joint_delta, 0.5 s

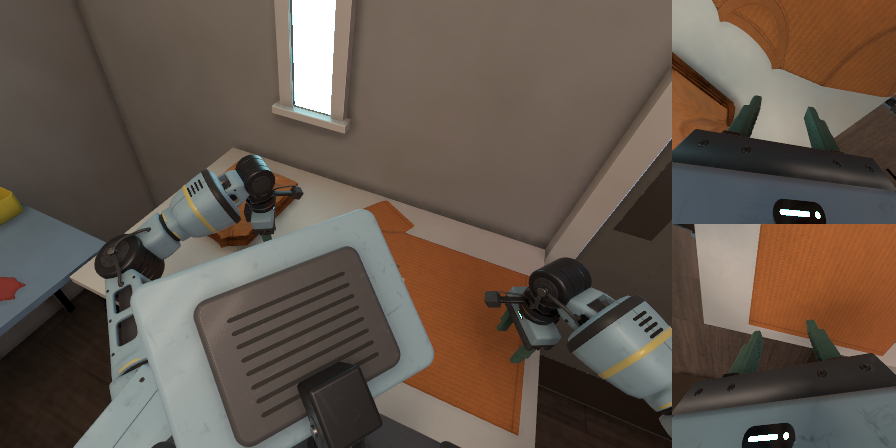R joints 149 46 -102 100 -71 93 -65, 514 -243 200, 0 1 -100, 88 47 0, 60. L joints 125 57 -72 92 92 -104 -27, 553 360 192, 9 -5 -99, -88 -47 -5, 61. Torso joints 322. Base. Camera 14 -27 887, 67 26 -70, 41 -91 5

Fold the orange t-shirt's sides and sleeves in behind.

R471558443491449448594496 L457463475543484509401495 B500500500
